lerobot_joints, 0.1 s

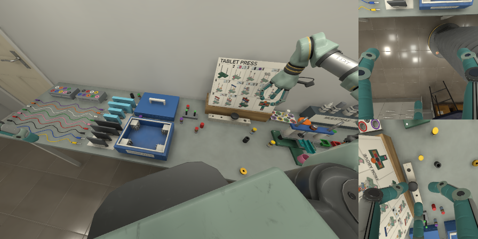R joints 97 84 -91 84 -129 117 33, 394 -596 277, 0 -1 -100, -30 95 -1, 42, tips 0 -29 147, 25 14 147, -25 15 147. L joints 132 67 -96 123 -110 138 -82, 329 337 449, 0 -1 -100, 0 -100 1, 142, tips 0 82 147, 71 -41 147, -71 -41 147. Torso joints 472. Base. Camera 101 -11 681, 59 -20 -78, -31 -95 1
{"right_j1.pos": 96.6, "right_j2.pos": 83.6, "right_j3.pos": -91.2, "right_j4.pos": 83.9, "right_j5.pos": -129.0, "right_j6.pos": 117.1, "right_j7.pos": 33.3, "right_grip.pos": 29, "right_thumb_x.pos": 0.0, "right_thumb_y.pos": -29.0, "right_thumb_z.pos": 146.9, "right_index_x.pos": 25.2, "right_index_y.pos": 14.5, "right_index_z.pos": 146.7, "right_middle_x.pos": -24.6, "right_middle_y.pos": 14.6, "right_middle_z.pos": 146.8, "left_j1.pos": 131.7, "left_j2.pos": 66.6, "left_j3.pos": -95.6, "left_j4.pos": 122.7, "left_j5.pos": -110.2, "left_j6.pos": 137.9, "left_j7.pos": -81.8, "left_grip.pos": 100, "left_thumb_x.pos": 0.0, "left_thumb_y.pos": 82.0, "left_thumb_z.pos": 146.6, "left_index_x.pos": 71.1, "left_index_y.pos": -41.1, "left_index_z.pos": 146.5, "left_middle_x.pos": -71.1, "left_middle_y.pos": -41.0, "left_middle_z.pos": 146.5, "t1.pos": 471.5, "forward.pos": 0.0, "left.pos": 0.0, "turn_left.pos": 0.0}

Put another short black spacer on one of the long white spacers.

{"right_j1.pos": 96.6, "right_j2.pos": 83.1, "right_j3.pos": -91.2, "right_j4.pos": 83.5, "right_j5.pos": -129.0, "right_j6.pos": 117.1, "right_j7.pos": 33.6, "right_grip.pos": 29, "right_thumb_x.pos": 0.0, "right_thumb_y.pos": -29.0, "right_thumb_z.pos": 147.0, "right_index_x.pos": 25.1, "right_index_y.pos": 14.4, "right_index_z.pos": 146.7, "right_middle_x.pos": -24.8, "right_middle_y.pos": 14.8, "right_middle_z.pos": 146.9, "left_j1.pos": 131.4, "left_j2.pos": 66.5, "left_j3.pos": -96.1, "left_j4.pos": 122.0, "left_j5.pos": -110.6, "left_j6.pos": 137.8, "left_j7.pos": -82.6, "left_grip.pos": 100, "left_thumb_x.pos": 0.0, "left_thumb_y.pos": 82.0, "left_thumb_z.pos": 146.6, "left_index_x.pos": 71.1, "left_index_y.pos": -41.1, "left_index_z.pos": 146.5, "left_middle_x.pos": -71.1, "left_middle_y.pos": -41.0, "left_middle_z.pos": 146.5, "t1.pos": 471.5, "forward.pos": 3.6, "left.pos": 5.6, "turn_left.pos": 0.6}
